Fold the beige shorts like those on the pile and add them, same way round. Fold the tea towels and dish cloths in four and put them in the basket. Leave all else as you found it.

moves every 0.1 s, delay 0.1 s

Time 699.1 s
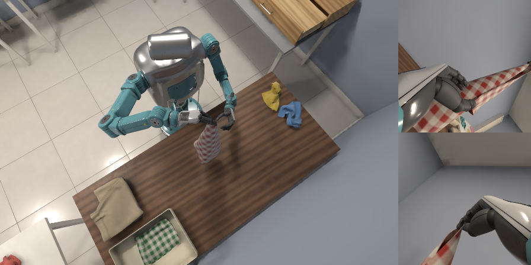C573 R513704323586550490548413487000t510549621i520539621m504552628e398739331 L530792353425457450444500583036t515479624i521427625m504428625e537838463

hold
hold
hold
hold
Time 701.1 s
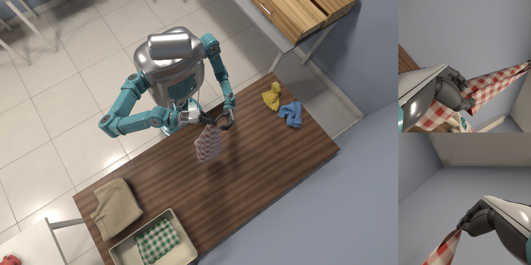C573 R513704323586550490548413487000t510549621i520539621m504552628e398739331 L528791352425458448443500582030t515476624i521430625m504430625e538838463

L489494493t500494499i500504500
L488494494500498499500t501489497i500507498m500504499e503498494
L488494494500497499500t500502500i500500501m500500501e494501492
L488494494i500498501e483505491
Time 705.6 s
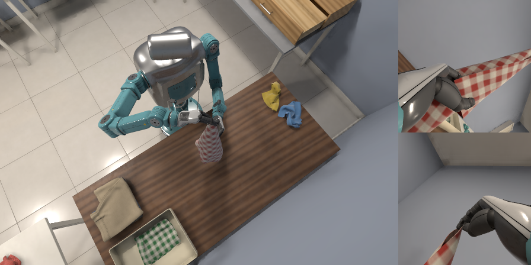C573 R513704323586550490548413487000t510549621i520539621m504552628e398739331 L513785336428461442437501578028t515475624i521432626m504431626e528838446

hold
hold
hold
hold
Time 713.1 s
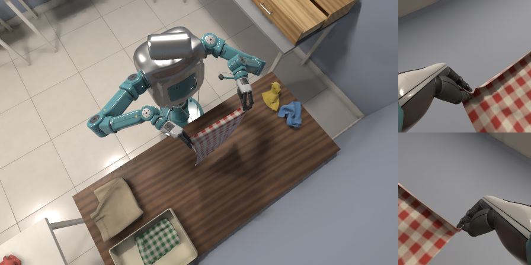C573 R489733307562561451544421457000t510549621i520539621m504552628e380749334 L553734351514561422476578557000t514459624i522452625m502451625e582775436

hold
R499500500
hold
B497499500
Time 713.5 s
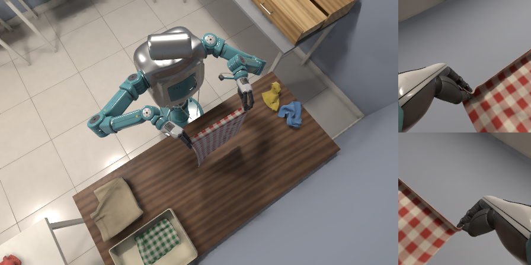C573 R489733307561562450544421457000t510549621i520539621m504552628e380749334 L554733351516561422477579557000t514459624i522451625m502451625e582774435

B487495501
B472491501
B459487501
B450484502
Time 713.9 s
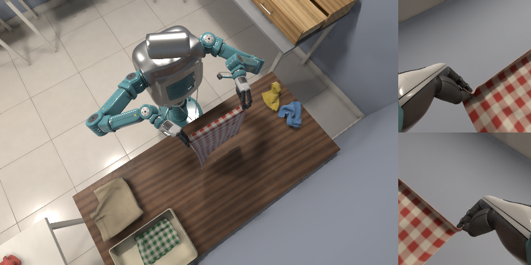C573 R487734309561562451545422457000t510549621i520539621m504552628e375749337 L552734353516561422477579557000t514459624i522451625m502451625e577774439

B447483502
B451484502
B459487502
B472491501
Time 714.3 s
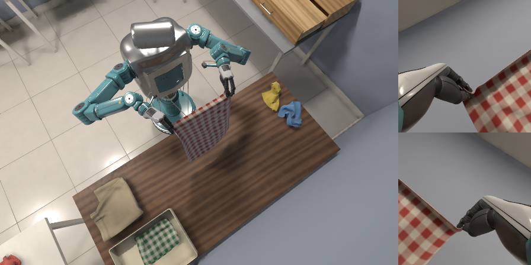C573 R467733326562561451544421457000t510549621i520539621m504552628e358749351 L531733370517560422477579556000t514459624i522451625m502451625e559774454

B487495500
hold
L503501497
hold
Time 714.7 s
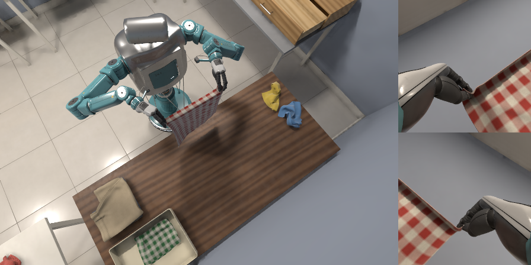C573 R460733331562561451544421457000t510549621i520539621m504552628e351749356 L525733375517560422477579556000t514459624i522451625m502451625e553774460

hold
hold
hold
hold
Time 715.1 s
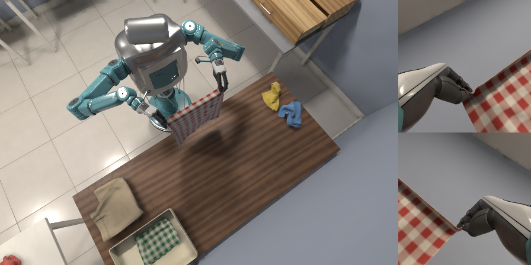C573 R461733330562561451544421457000t510549621i520539621m504552628e352749356 L525733375517560422477579556000t514459624i522451625m502451625e553774459

hold
hold
R500500500 L500500500
hold
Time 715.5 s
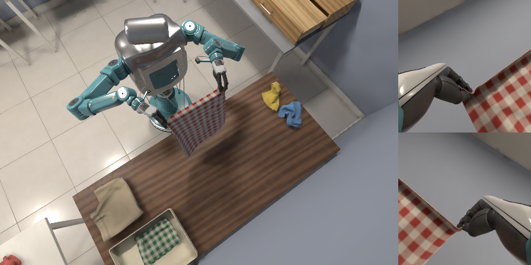C573 R461733330562561451545421457000t510549621i520539621m504552628e352749356 L525733375517561422477579557000t514459624i522451625m502451625e553774459

hold
hold
hold
hold
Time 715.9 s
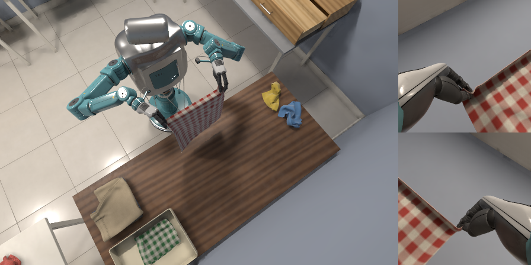C573 R461733330562561451545421457000t510549621i520539621m504552628e352749356 L525733375517561422477579557000t514459624i522451625m502451625e553774459

hold
hold
hold
hold
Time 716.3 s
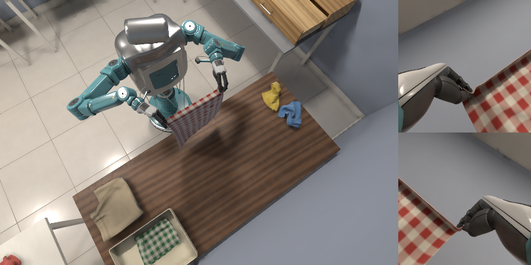C573 R461733330562562451545421457000t510549621i520539621m504552628e352749356 L525733375517561422477579557000t514459624i522451625m502451625e553774459

hold
hold
hold
hold
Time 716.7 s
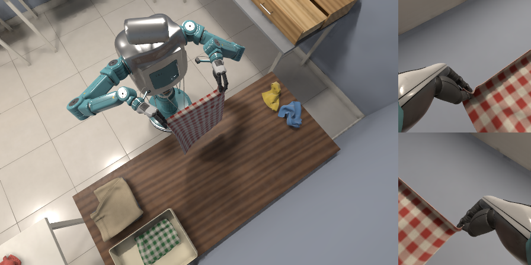C573 R461733330562562451545421457000t510549621i520539621m504552628e352749356 L525733375517561422477579557000t514459624i522451625m502451625e553774459

hold
hold
hold
hold
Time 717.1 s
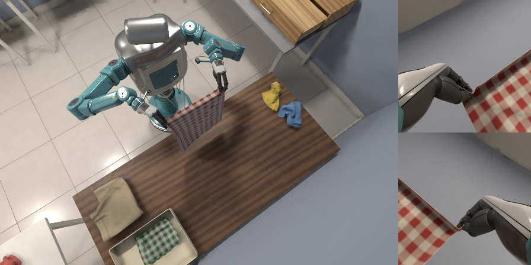C573 R461733330562562451545421457000t510549621i520539621m504552628e352749356 L525733375517561422477579557000t514459624i522451625m502451625e553774459

hold
hold
hold
hold
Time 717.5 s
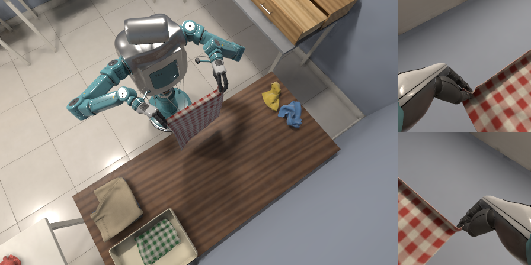C573 R461733330562562451545421457000t510549621i520539621m504552628e352749356 L525733375517561422477579557000t514459624i522451625m502451625e553774459

hold
hold
hold
hold
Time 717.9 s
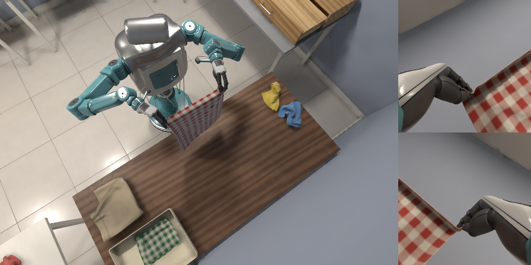C573 R461733330562562451545421457000t510549621i520539621m504552628e352749356 L525733375517561422477579557000t514459624i522451625m502451625e553774459

hold
hold
hold
hold
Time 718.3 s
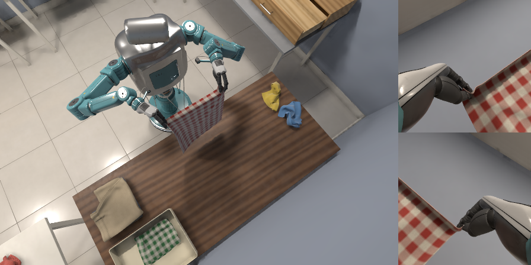C573 R461733330562562451545421457000t510549621i520539621m504552628e352749356 L525733375517561422477579557000t514459624i522451625m502451625e553774459

hold
hold
hold
hold
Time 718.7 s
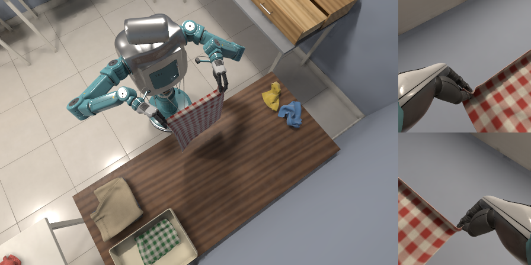C573 R461733330562562451545421457000t510549621i520539621m504552628e352749356 L525733375517561422477579557000t514459624i522451625m502451625e553774459

hold
hold
hold
hold
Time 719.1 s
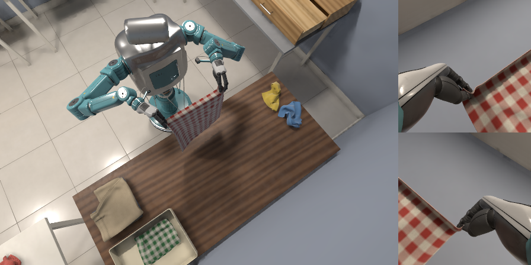C573 R461733330562562451545421457000t510549621i520539621m504552628e352749356 L525733375517561422477579557000t514459624i522451625m502451625e553774459

hold
hold
hold
hold
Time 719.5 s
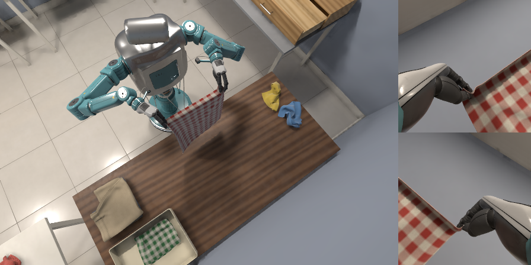C573 R461733330562562451545421457000t510549621i520539621m504552628e352749356 L525733375517561422477579557000t514459624i522451625m502451625e553774459

hold
hold
hold
hold
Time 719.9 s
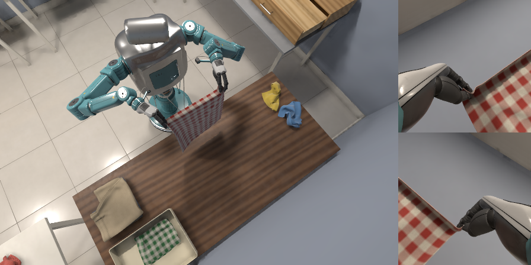C573 R461733330562562451545421457000t510549621i520539621m504552628e352749356 L525733375517561422477579557000t514459624i522451625m502451625e553774459

hold
hold
hold
R498501502 L499501502
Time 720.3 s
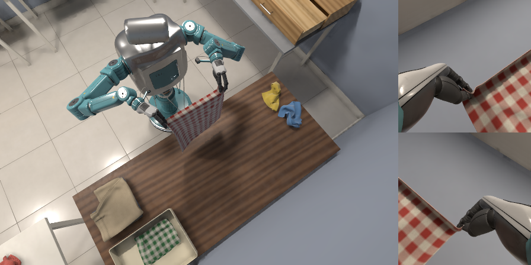C573 R461733330562562451545421457000t510549621i520539621m504552628e352749356 L525733375517561422477579557000t514459624i522451625m502451625e553774459

R492505511 L493505511
R486509522501500501500 L486509521501500500500
R482514528 L481514527502500501500
R482519528501501502500 L482518526502500501500
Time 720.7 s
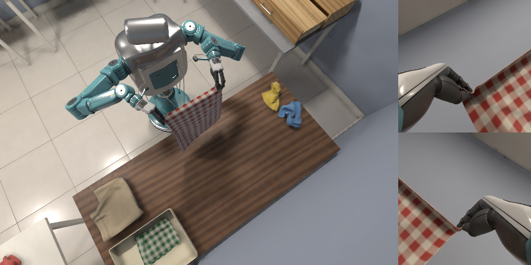C573 R458735335561562451545422457000t510549621i520539621m504552628e349750357 L522735379517561422477579557000t514459624i522451625m502451625e553775461

R488522519 L488522517502500501500
R496523507502500502500 L496523506502500501500
R506524492 L505524492
R513525481 L513525481501500500500
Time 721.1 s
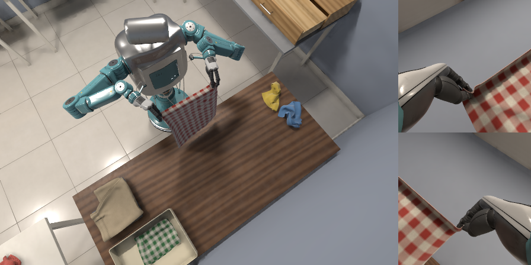C573 R453745342560564452546423455000t510549621i520539621m504552628e344753359 L517745386516563424476577559000t514459624i522451625m502451625e554779464

R518526473e510509492 L519526473
R521526469e513508491 L521525469e497513504
R520524469e514508491 L520524470e497514505
R519522471e515508491 L520522471500500500500e495514502
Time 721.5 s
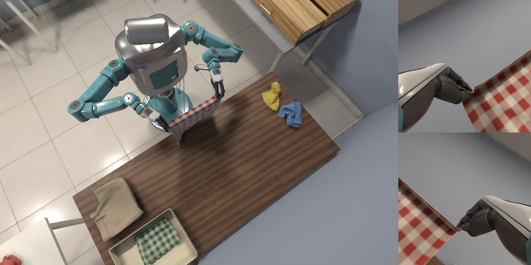C573 R461756331559565452547424455000t510549621i520539621m504552628e348757356 L525756375516564425475576560000t514459624i522451625m502451625e553787467

R519520472500500500500 L519521472
R519520472 L519520472501500500500
R519519471501500501500 L519520471
R519519471 L519519471501500501500
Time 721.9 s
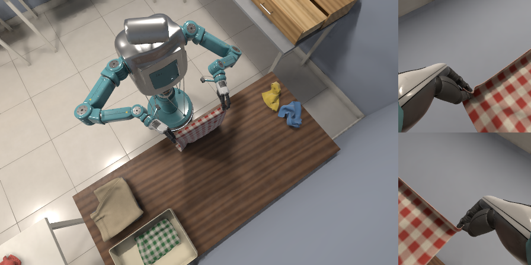C573 R469765319559565453547424455000t510549621i520539621m504552628e355760353 L533765363516565426475576561000t514459624i522451625m502451625e551792467

R519519471 L519519472
R519519471500500501500e521506493 L519519472501500500500
R518520472501500501500e520505494 L519520473
R517521473e522508494 L518521474501500500500
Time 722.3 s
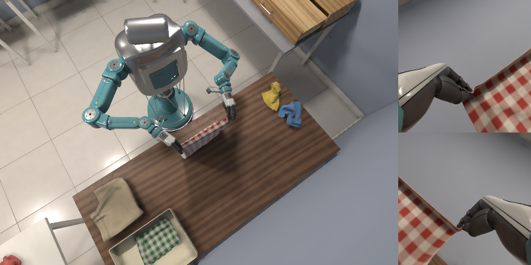C573 R477773307558567454549426454000t510549621i520539621m504552628e363764349 L541773351515566427475574562000t514459624i522452625m502451625e549795463

R517523474501501501500 L518523474
R517523474 L517523474501500501500
R517523475 L517524475
R516524476501500501500 L517524476501500500500
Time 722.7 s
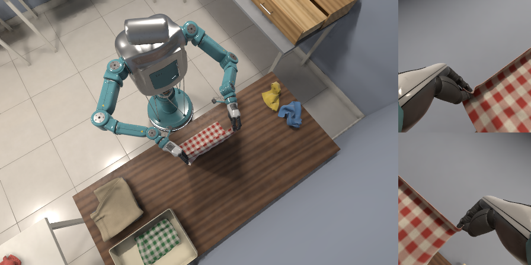C573 R485783296557568454549427453000t510549621i520539621m504552628e373768347 L549783340514568428474573563000t514459624i522452625m502451625e546796457

R516526476 L516526476501500500500
R516527476501500501500 L516526476501500501500
R516527476 L516527476501500501500
R515525477 L515526478501499500500
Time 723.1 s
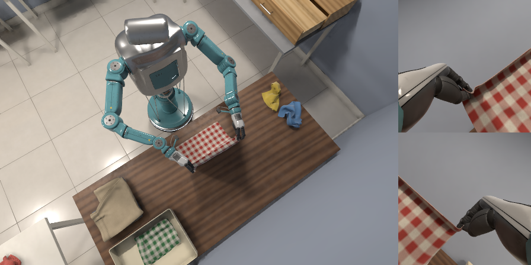C573 R491794286556570456551429452000t510549621i520539621m504552628e383774347 L555794329513569429474572565000t514459624i522452625m502451625e542797451

R512522481501500501500 L512522482501499500500
R508517487 L509515487
R504508494 L505508494
R501503498
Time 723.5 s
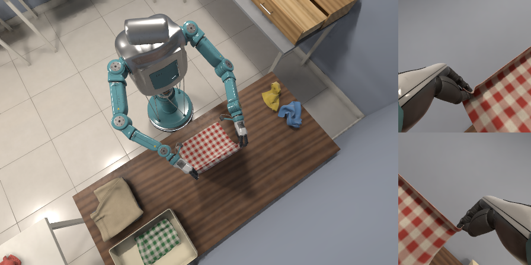C573 R496802279556571457551430451000t510549621i520539621m504552628e394779348 L560802323514570430473571565000t514459624i522452625m502451625e538795444

hold
hold
hold
hold
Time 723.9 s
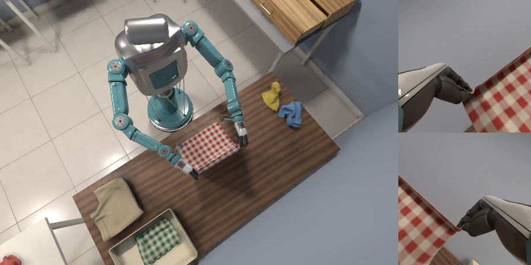C573 R496803279556571456551429451000t510549621i520539621m504552628e395779348 L560803323514570430473571565000t514459624i522452625m502451625e537795443

hold
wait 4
R497508504 L499508503
R495516509 L496516507
R492524513e487521504 L493524512501499499500
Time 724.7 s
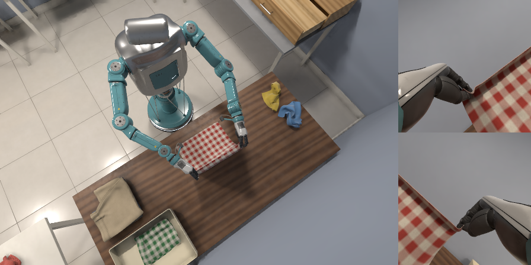C573 R496803279556571456551429451000t510549621i520539621m504552628e394780348 L560803323514570430473571565000t514459624i522452625m502451625e537795444

R490527517e484524505 L492527515
R489528520e482525507 L491528518501499499500
R488527521e481524507 L490527519501499499500
R487524522e480521508 L489524521501499499500
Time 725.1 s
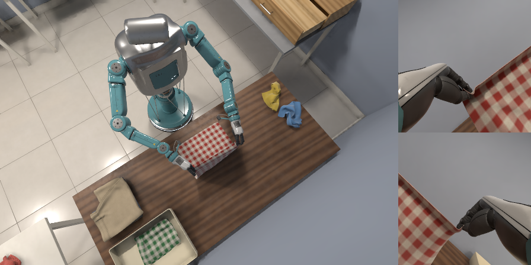C573 R492815287555571456551430451000t510549621i520539621m504552628e388790350 L557815329515570431473570566000t514459624i522452625m502451625e535806450

R486523524500501500500e479518508 L487523522
R485520525 L486521524e496520525
R485520527 L485520526e496519526
R484519527 L485519526501500500500e494519526
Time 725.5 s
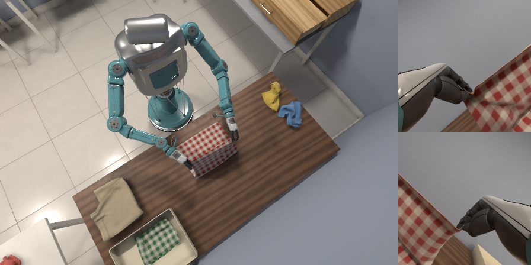C573 R487824295555571456551429451000t510549621i520539621m504552628e379798354 L552824337516571431473570566000t514459624i522452625m502451625e533816459

R483520527501499501500 L485519526e492519526
R484520526 L485520526
R484521526 L485521525501500501500
R485522525501500501500 L486522524
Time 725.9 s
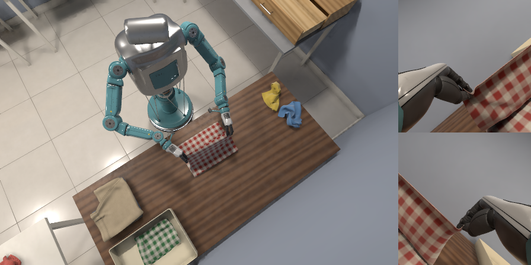C573 R479833308555571457551430450000t510549621i520538621m504552628e370803358 L545833349516571432473570567000t514459624i522452625m502451625e529824471

R485522524 L486522524
R485523524501500501500e486509511 L486523524502500500500
R485524524501500502500e487508510 L486524523
R486524523e488509511 L487525521502500501500
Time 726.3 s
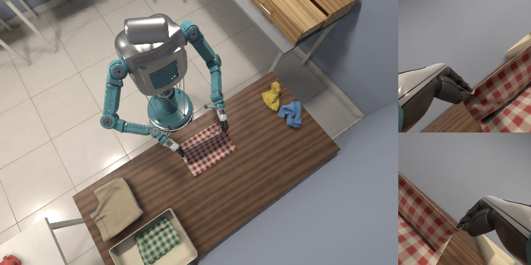C573 R473842319554572458552431449000t510549621i520538621m504552628e363809363 L538842360516573433473568568000t514459624i522452625m502451625e524830481

R486526522501500501500e489510512 L487525520
R487527520502500502500 L488526519502500501500
R488527519502500502500 L488527518503500501500
R490522515502500502500 L491523514
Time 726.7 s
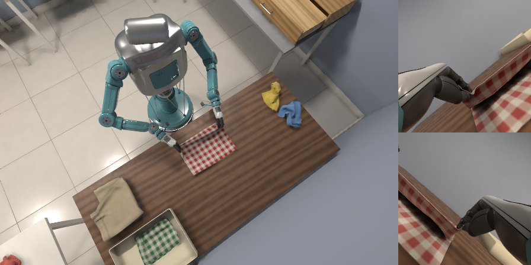C573 R467853328553574459554433448000t510549621i520538621m504552628e359812368 L533853369514574435472566569000t514459624i522452625m502451625e517834489

R493517510 L493517509502500500500
R496509504 L497509505
hold
hold
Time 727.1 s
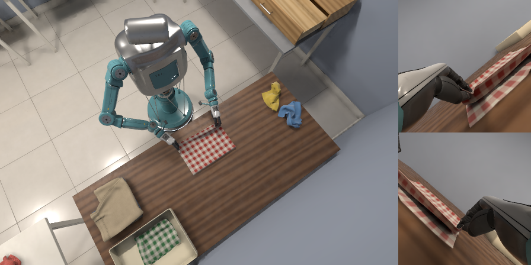C573 R464860333551576460555435447000t510549621i520538621m504552628e357815371 L530860373514576437472564571000t514459624i522452625m502451625e513836493

R500500500 L500500500
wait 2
R503494495 L503494496
R506487489 L507487490499499500500
R511479483 L512480483
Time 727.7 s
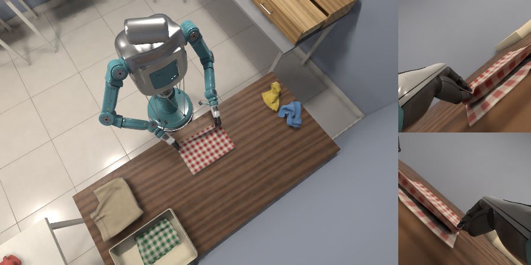C573 R464860332551576460555435447000t510549621i520538621m504552628e357815371 L530860372514576437472564571000t514459624i522452625m502451625e513836493

R514475479499500499500 L514475479499500500500
R516473476e512488485 L516472477499500499500
R516473475499500499500e514486484 L517473476498500499500
R517474474499500499500e515487485 L517474475
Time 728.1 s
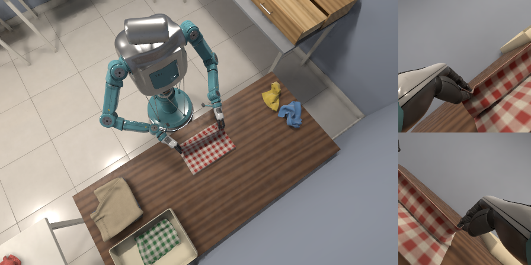C573 R470850324552575459554434448000t510549621i520538621m504552628e361811366 L536850364515575436471565570000t514459624i522452625m502451625e520833485

R517475474499500499500e516488486 L518475475498499499500
R517476473499500499500e517488487 L518476475
R518476473499500499500e519488488 L518477474498500500500
R520476470499499499500e523487488 L520476471
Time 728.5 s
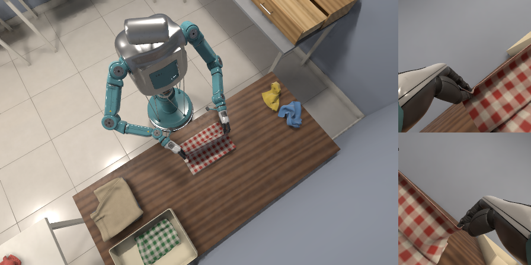C573 R477839312553574458553433448000t510549621i520538621m504552628e368806359 L543839353516573434472568568000t514459624i522452625m502451625e527827474

R523476466499500499500e527485487 L522476467499500499500
R524476463499500499500 L524475464499500499500
R525477463 L524476464
R523478466499500499500 L522478467499500499500
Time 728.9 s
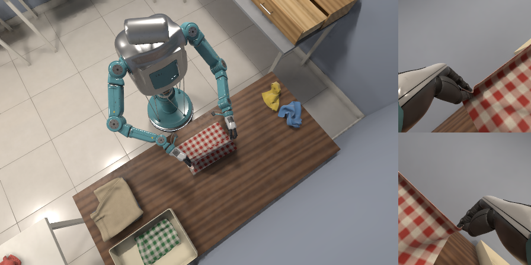C573 R487829299554572458552431449000t510549621i520538621m504552628e380800354 L552829340516572433472569567000t514459624i522452625m502451625e532817461

R519481470498500499500 L519482471
R513488479 L513488480499500500500
R507495489 L507494490499500500500
R498507503 L499506503
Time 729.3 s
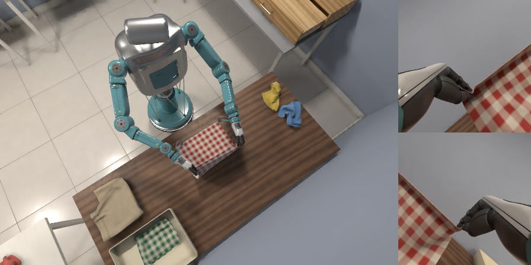C573 R495821286555571457552430451000t510549621i520538621m504552628e392794352 L560821328517571432473570566000t514459624i522452625m502451625e534806448

R490517514 L491518514
R483528523e477521508 L485528523
R480532529501500501500e473523511 L481532528501500500500
R480531530e474523512 L481531529
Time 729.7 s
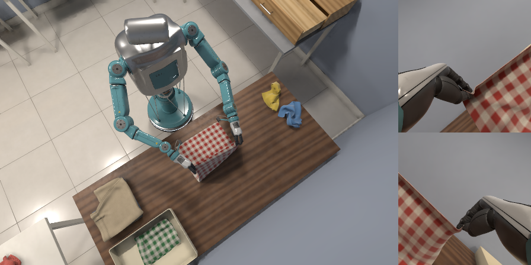C573 R492828291555571456552430451000t510549621i520538621m504552628e388800354 L557828332516571432473570566000t514459624i522452625m502451625e532812453

R481529528501500501500e476520512 L482529527501499501500
R482526526501500501500 L483526526501500501500
R482524526501500501500 L483524526502500501500e491517526
R482523527501500501500 L483523526e491515526
